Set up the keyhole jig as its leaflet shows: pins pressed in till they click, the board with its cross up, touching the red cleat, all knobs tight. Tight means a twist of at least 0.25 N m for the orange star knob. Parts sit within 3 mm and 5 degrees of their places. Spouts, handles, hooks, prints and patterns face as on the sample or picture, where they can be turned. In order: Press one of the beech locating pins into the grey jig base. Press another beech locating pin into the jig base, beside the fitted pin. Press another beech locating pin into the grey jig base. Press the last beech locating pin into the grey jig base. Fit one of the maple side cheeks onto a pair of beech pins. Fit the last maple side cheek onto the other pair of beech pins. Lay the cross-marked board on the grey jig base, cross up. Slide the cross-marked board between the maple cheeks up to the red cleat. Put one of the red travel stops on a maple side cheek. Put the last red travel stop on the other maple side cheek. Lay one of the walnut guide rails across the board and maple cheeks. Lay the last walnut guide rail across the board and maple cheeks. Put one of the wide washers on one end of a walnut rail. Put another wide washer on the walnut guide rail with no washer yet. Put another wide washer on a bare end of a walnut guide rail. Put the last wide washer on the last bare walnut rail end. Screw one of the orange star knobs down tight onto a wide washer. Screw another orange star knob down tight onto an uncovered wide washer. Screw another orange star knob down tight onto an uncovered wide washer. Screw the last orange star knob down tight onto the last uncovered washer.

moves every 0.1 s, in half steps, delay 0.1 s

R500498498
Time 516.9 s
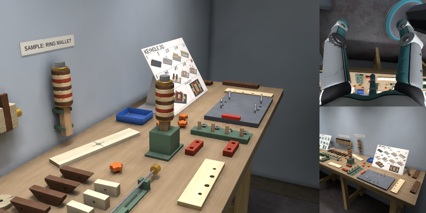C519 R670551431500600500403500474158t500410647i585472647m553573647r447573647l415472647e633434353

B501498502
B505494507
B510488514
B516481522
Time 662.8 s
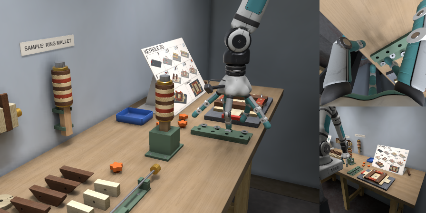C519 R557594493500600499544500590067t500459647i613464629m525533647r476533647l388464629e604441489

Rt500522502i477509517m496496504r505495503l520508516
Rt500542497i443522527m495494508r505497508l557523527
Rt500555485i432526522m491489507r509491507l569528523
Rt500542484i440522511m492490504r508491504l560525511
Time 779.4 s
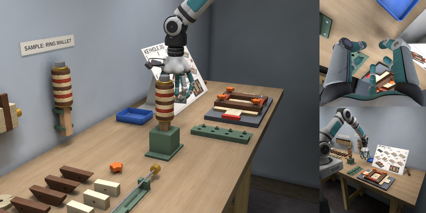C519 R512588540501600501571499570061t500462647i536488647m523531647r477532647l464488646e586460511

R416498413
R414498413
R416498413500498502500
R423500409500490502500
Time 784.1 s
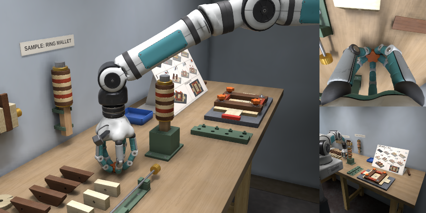C519 R470612455500600500468500595025t500480648i519494648m512517648r488517648l480494648e563509471

Rt500509495i488504493m492489493r508489493l512504493
Rt500516491i478507486m487481486r514481486l522507486
R506492501t500521487i471509480m482475480r518476480l529509480
R512484500500496500500t500521487m483476480
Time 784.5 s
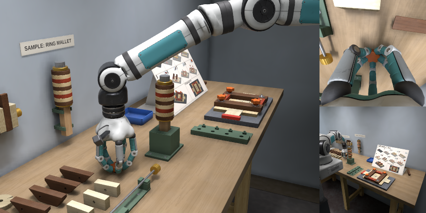C519 R470612455500600500468500595021t500482646i518495646m511515647r489515646l482494646e563508471

R531472496500490500500
R553462490500484500500
R574456487500476502500
R587458485500472500500
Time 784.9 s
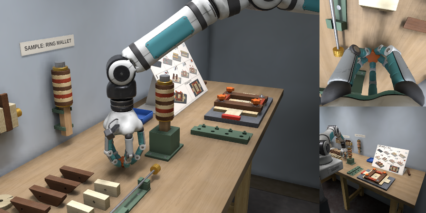C519 R480605453499600500457500590021t500482646i517495646m511515646r489515646l482494646e567490470

R595458483500470498500
R608456481500466498500
R616452483500462500500
R619452487500460500500
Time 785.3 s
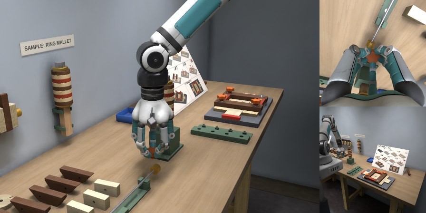C519 R498597450499600500438500579021t500482646i517495646m511515646r489515646l482494646e574473468

R613460507500460498500
R601472535501460496500
R589482565500460498500
R579490592498458498500
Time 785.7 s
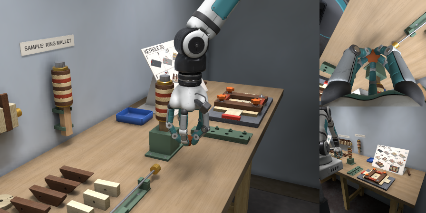C519 R523590456499600500416499554021t500482646i517495646m511515646r489515646l482494646e591452472

R575496605500458498500
R574498609500458498500
R574498609500458498500
R573498611500458500500i472508480l528507481
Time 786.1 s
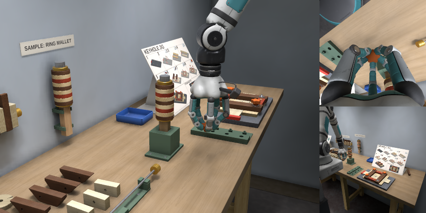C519 R538589478500600499403500525021t500482646i517495646m511515646r489515646l482494646e598444483

R571500610502456500500
R572498608502456500500
R572498608502458498500
R573498611502458498500
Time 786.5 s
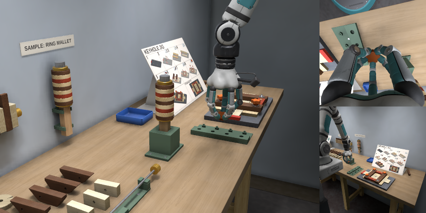C519 R554589502500600499400500494021t500482646i517495646m511515646r489515646l482494646e606439493

R571500610502458500500
R571498610502458500500
R571498610502458498500
R571498610502456498500
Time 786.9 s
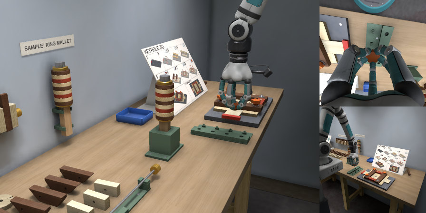C519 R567589522500600499406499467021t500482646i517495646m511515646r489515646l482494646e611438501

R573500611500456498500
R573498611500458498500
R571498612502458500500
R571498612502458500500
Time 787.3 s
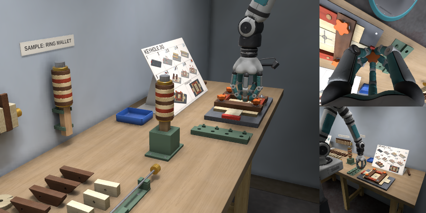C519 R584589549500600499423499436021t500482646i517495646m511515646r489515646l482494646e620438515

R571500612502458498500
R571500610502456498500
R571498610502456498500
R571498610502458498500
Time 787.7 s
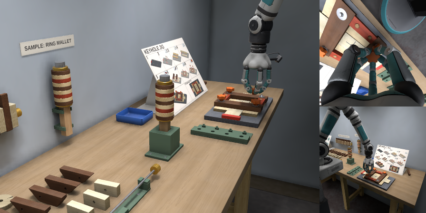C519 R599589572500600499447499415021t500482646i517495646m511515646r489515646l482494646e626441525

R565500601502462500500
R552504584502470500500
R537508559502478498500
R520512531502488498500
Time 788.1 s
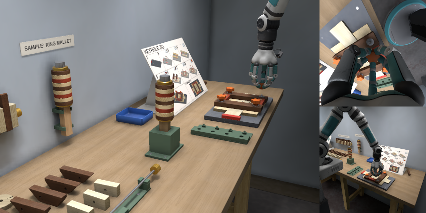C519 R610590590500600500468500405021t500482646i517495646m511515646r489515646l482494646e631445535

R508514512500494498500
R502514502
R500512498
R500508498
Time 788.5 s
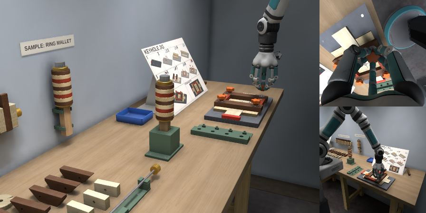C519 R611594591501600500470500405021t500482646i517495646m511515646r489515646l482494646e631447538

hold
Rm484476481l528506480
hold
hold
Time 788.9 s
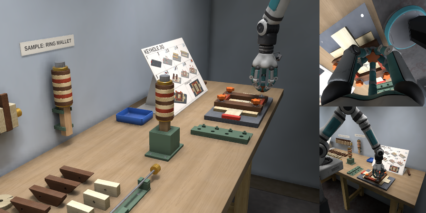C519 R611594591501600500470500405021t500482646i517495646m511515646r489515646l483494646e630447538

hold
R502500498
R501500496
R499500496
hold
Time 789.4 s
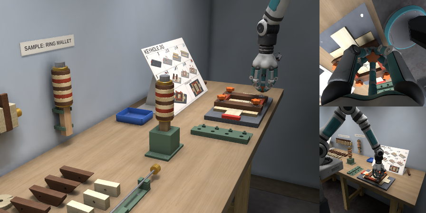C519 R611594591501600500470500405021t500482646i517495646m511515646r489515646l483494646e630447538

hold
hold
R502502498
R502506498
R502512498502500502500
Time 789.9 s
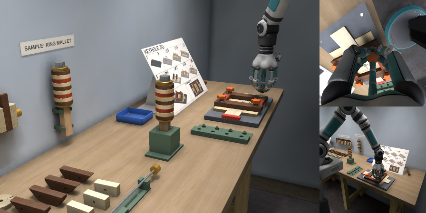C519 R611595591501600500470500405021t500482646i517495646m511515646r489515646l483494646e630448538

R500514498502504502500
R500512498500526500500
R500508500500550500500
R502504498500576500500
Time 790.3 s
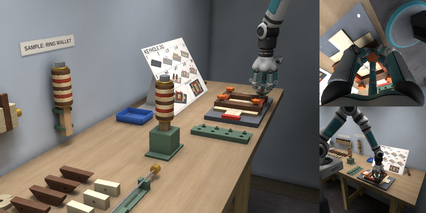C519 R611598591500600500458500409021t500482646i517494646m511515646r489515646l483494646e630449540

R502500498500592500500
R502500498500586500500
R502500498500566500500
R500500498500538500500
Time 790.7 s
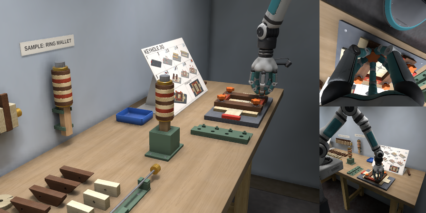C519 R611598591500600500412500453021t500482646i517494646m511515646r489515646l483494646e630449540

Rm484476481r516478482l528505481
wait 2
R502500498t500512494i483505491m491486491r510487492l517503491
R505502497t500501499i498501499m499498499r501499499l502500499
R507502497t500499500i501500500m500501500r500501500l499500500
